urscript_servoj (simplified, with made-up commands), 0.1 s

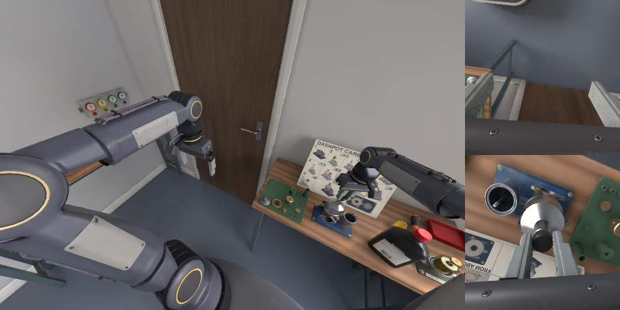R joints 7 41 17 74 -33 71 -2, 564 -218 180, 0 0 -100, -35 94 0, 22. L joints -7 -7 -8 102 -21 86 1, 330 315 338, 0 0 -100, 0 100 0, 110. Torso joints 525. Base. Camera 46 37 741, 66 32 -68, 44 -90 0
right: servoj([0.1218, 0.7224, 0.3042, 1.2939, -0.5813, 1.2465, -0.0298])
right: rq_move(203)
left: servoj([-0.1239, -0.1247, -0.1309, 1.7754, -0.3677, 1.4937, 0.0231])
left: rq_move(0)
set_torso([0.525])
set_base([0.000, 0.000, 0.0000])

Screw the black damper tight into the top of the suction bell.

right: servoj([0.0907, 0.7199, 0.2482, 1.2954, -0.5465, 1.2300, 0.2030])
right: rq_move(168)
left: servoj([-0.1240, -0.1243, -0.1306, 1.7741, -0.3674, 1.4949, 0.0233])
set_base([0.000, 0.000, -0.0004])
